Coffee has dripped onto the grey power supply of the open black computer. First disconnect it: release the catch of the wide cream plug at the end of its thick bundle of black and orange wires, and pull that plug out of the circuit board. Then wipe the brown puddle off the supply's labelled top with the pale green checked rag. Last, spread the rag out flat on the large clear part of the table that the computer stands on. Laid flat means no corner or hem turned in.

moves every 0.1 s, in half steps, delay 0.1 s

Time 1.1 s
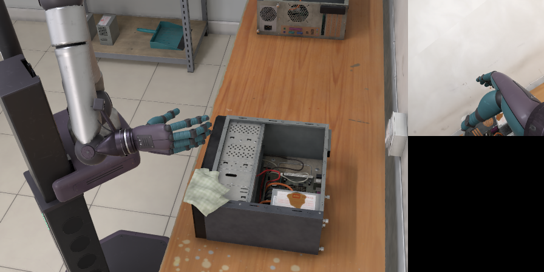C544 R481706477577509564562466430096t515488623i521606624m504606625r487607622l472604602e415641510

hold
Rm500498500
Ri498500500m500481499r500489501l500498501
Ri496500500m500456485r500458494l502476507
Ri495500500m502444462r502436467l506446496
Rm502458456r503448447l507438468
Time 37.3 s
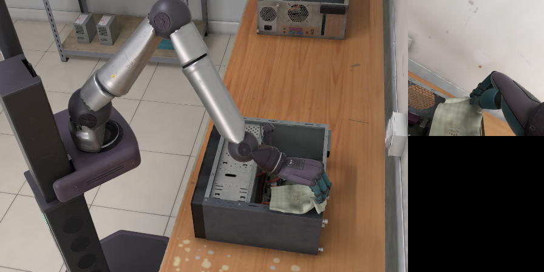C544 R561763465545588487585453475000t514538626i521551626m503549627r487547622l472549609e472665518

R537468491
R530456491
R525448494
R520444496
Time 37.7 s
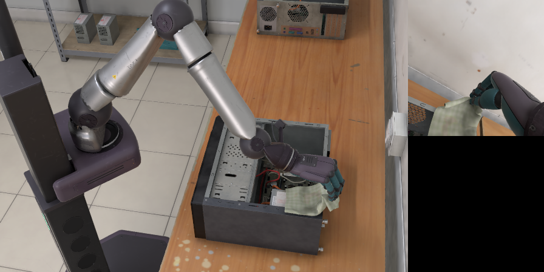C544 R567760464545588487585453475000t514538626i521551626m503549627r487547622l472549609e473666518

R515438499
R512428502
R505416504
R500406506e441454475
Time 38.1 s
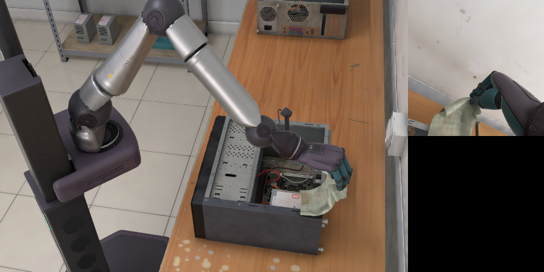C544 R571748464545588487585453475000t514538626i521551626m503549627r487547622l472549609e469662516

R495404515e433452475
R490404524
R484416547
R474432576
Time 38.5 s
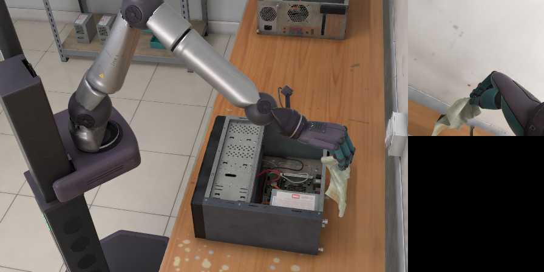C544 R570732466545588487585453475000t514539626i521551626m503549627r487547622l472549609e458654513

R467452603
R462464616
R467476596
R478486558
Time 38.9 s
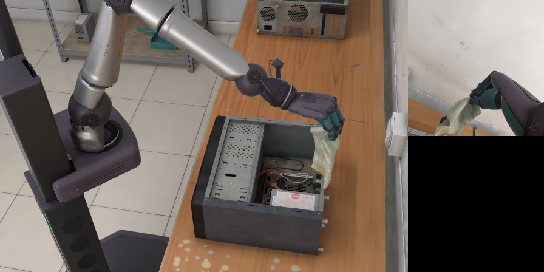C544 R566724480545588487585453475000t514539626i521551626m503549627r487547622l472549609e448649521

hold
R497498503
hold
hold
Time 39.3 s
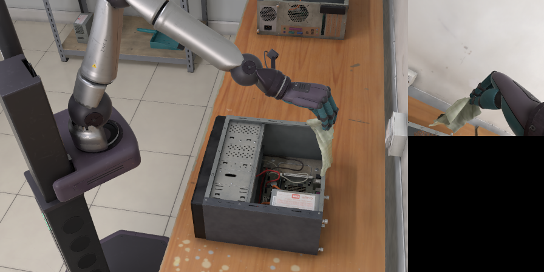C544 R564723488545588487585453475000t514539626i521551626m503549627r487547622l472549609e444648527

hold
hold
hold
R496498499
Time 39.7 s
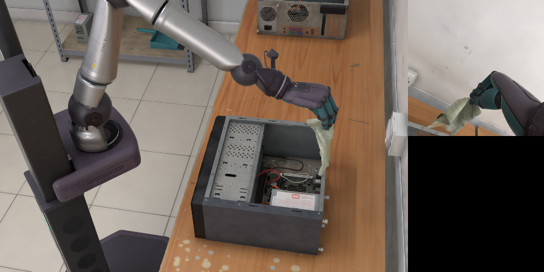C544 R564723488545588487585453475000t514539626i521551626m503549627r487547622l472549609e444648527

hold
hold
hold
hold
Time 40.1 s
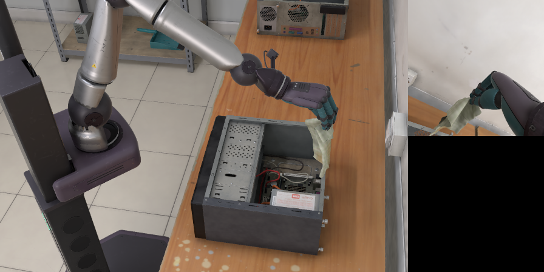C544 R564723488545588487585453475000t514539626i521551626m503549627r487547622l472549609e444648527

hold
hold
hold
hold
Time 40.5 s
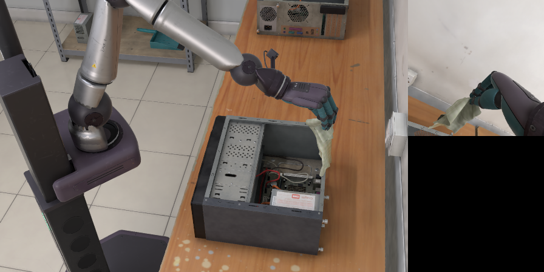C544 R564723488545588487585453475000t514539626i521551626m503549627r487547622l472549609e444648527

hold
hold
hold
hold
